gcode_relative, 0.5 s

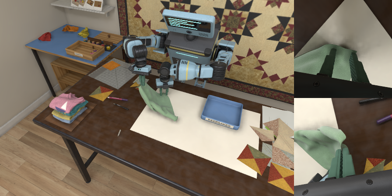R 614 -137 155, 14 14 -98, 4 -99 -14, 2. L 491 -40 16, -2 -1 -100, -57 82 0, 29. Base. Camera 1435 328 900, -65 -35 -68, -46 89 -1

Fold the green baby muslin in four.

T1 G91 G1 X0.0 Y0.0 Z0.0 A0.0 B0.0 C0.0 S5.2
T2 G91 G1 X0.0 Y0.3 Z0.0 A0.5 B0.1 C0.0 S26.1
